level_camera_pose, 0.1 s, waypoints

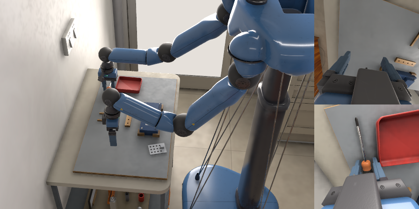R -252 1441 1721, 0 100 0, 99 0 -10, 36. L -184 1344 1285, 0 100 0, 1 0 100, 94. Base. Camera 1468, 0 67 74, 100 0 0
R437860680500600500599500490036 L454836571500600500501500600094 B500500500

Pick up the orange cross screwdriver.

R437860680500600500600500491000 B499501500
